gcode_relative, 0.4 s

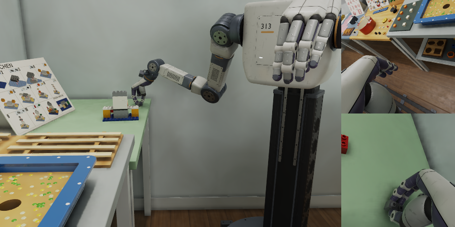R 4 -771 781, 0 0 -100, 15 -99 0, 10, tips 15 33 124, 23 57 125, 6 59 125, -10 40 63, -21 39 56. L 592 199 1085, 0 0 -100, -100 0 0, 96, tips 15 12 123, 21 -106 124, 4 -106 125, -13 -107 122, -28 -104 102. Base. Camera 1113 363 1150, -74 -62 -26, -64 77 -1

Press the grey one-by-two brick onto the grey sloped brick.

T1 G91 G1 X12.5 Y6.4 Z54.1 A0.0 B0.0 C13.4 S0.0
T1 M100 (ring) 0.1 -0.2 -2.7
T1 M100 (little) -0.5 0.0 -1.6
